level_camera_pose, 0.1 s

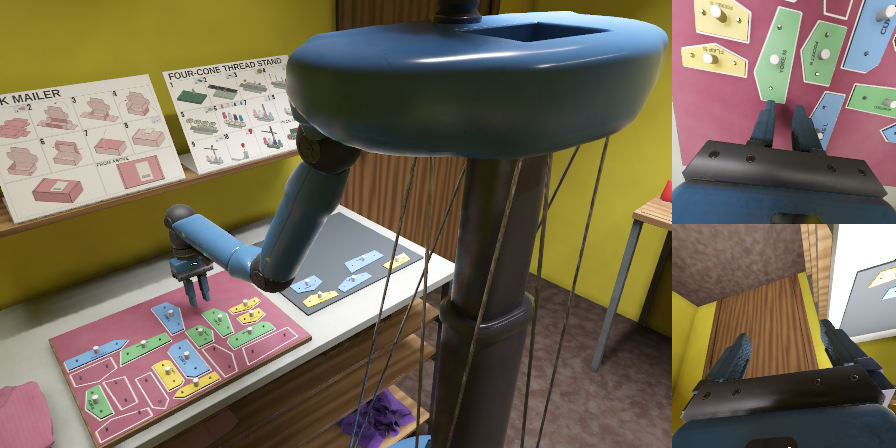R 455 674 1395, -29 82 49, -86 0 -52, 94. L -373 778 1071, 10 98 -14, -78 -1 -63, 26. Base. Camera 846, -1 46 89, 100 2 0
R614668599471582549414500448094 L407694518510598486422499437026 B500500500

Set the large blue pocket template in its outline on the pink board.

L419695528505600493422499437026
